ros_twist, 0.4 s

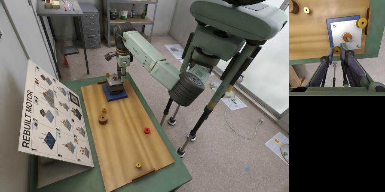R 544 -275 144, 0 0 -100, -47 -88 0, 18. Base. Camera 975 207 646, -58 -42 -69, -68 72 14

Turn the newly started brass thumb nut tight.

twist: {linear: {x: -0.001, y: -0.001, z: 0.002}, angular: {x: 0.01, y: 0.01, z: -2.16}}
gripper: {position: 0.000}
cmd_vel: {linear: {x: 0.000, y: 0.000}, angular: {z: 0.000}}
